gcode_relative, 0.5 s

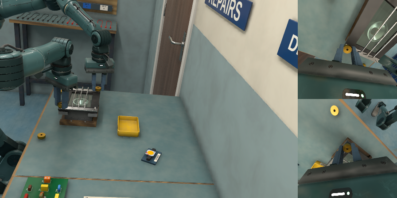R 394 -154 89, 0 -1 -100, -72 69 0, 25. L 530 -12 89, -1 -1 -100, -99 -14 1, 24. Base. Camera 456 -1119 623, 23 86 -45, 97 -19 13

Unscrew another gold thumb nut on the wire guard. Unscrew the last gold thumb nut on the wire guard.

T1 G91 G1 X0.7 Y-0.3 Z0.2 A0.1 B0.0 C0.8 S39.6
T2 G91 G1 X-0.5 Y0.4 Z0.5 A0.1 B0.1 C1.3 S39.4
